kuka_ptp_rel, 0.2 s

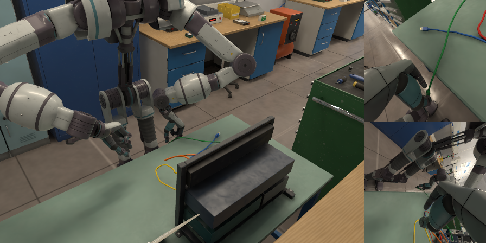R joints 24 81 -49 126 118 -47 -129, 361 -244 928, 40 41 -82, -67 74 4, 12, tips 21 35 153, 23 81 155, 9 54 93. L joints 64 32 -132 129 26 -93 -162, 206 106 715, 3 -32 -95, -26 -91 31, 13, tips 21 -35 153, 23 -81 155, 8 -54 93. Torso joints 564. Base. Camera 1205 -675 1710, -63 54 -57, 63 78 4

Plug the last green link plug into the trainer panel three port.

L: PTP_REL {A1 -0.33, A2 -0.32, A3 -0.04, A4 -0.77, A5 -0.13, A6 0.38, A7 0.01}
L: GRIP(12.6)
